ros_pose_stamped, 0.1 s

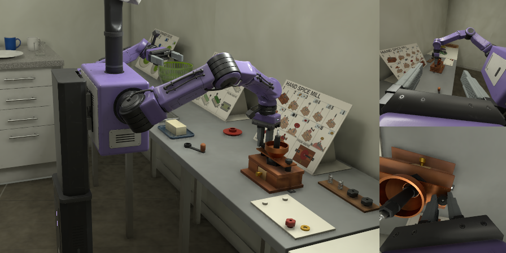R 582 -151 112, 0 0 -100, -48 88 0, 25. L 371 323 344, 31 -95 -7, -95 -30 -7, 94. Base. Camera -345 -1723 784, 35 88 -32, 93 -36 3
right_pose: {position: {x: 0.5825, y: -0.1506, z: 0.1117}, orientation: {x: -0.246, y: 0.969, z: -0.002, w: 0.001}}
right_gripper: {position: 0.0246}
left_pose: {position: {x: 0.3706, y: 0.3226, z: 0.3442}, orientation: {x: 0.577, y: -0.449, z: 0.565, w: 0.382}}
left_gripper: {position: 0.0940}
base: {forward: 0.0000, left: 0.0000, turn_left: 0.000}

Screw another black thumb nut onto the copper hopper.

right_pose: {position: {x: 0.5826, y: -0.1504, z: 0.1115}, orientation: {x: -0.246, y: 0.969, z: -0.002, w: 0.001}}
right_gripper: {position: 0.0396}
left_pose: {position: {x: 0.3707, y: 0.3226, z: 0.3441}, orientation: {x: 0.577, y: -0.449, z: 0.565, w: 0.382}}
